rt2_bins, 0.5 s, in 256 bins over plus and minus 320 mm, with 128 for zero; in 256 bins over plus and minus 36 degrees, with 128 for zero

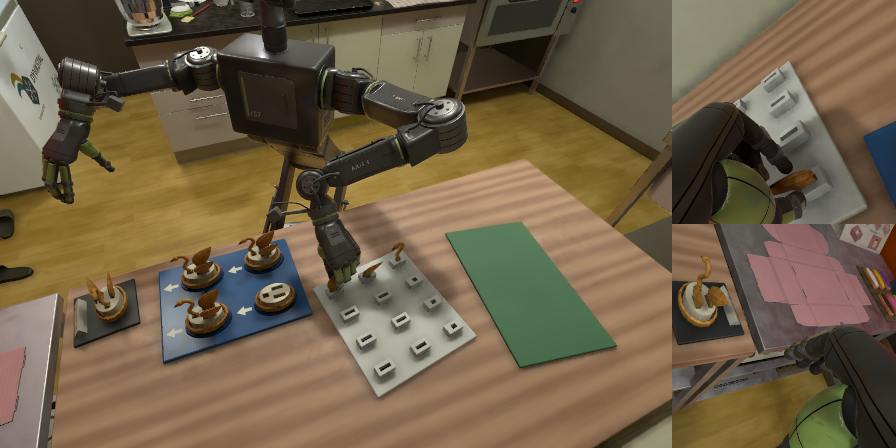R 493 -268 197, 1 0 -100, 100 -8 1, 96, tips 15 -12 123, 21 106 124, 4 106 125, -13 107 122, -28 104 102. L 477 315 54, 9 9 -99, -68 -73 -13, 8, tips 15 -30 124, 15 -64 125, 7 -43 74, -10 -41 66, -21 -39 59. Base. Camera 912 444 728, -65 -19 -73, -30 95 2

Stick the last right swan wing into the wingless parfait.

0 128 128 128 128 128 128 0 128 128 128 128 128 128 128 128 128 128 128 128 128 128 128 128 128 128 128 128 128 252 128 126 128 129 130 128 128 128 128 128 128 128 128 128 128 128 128 128
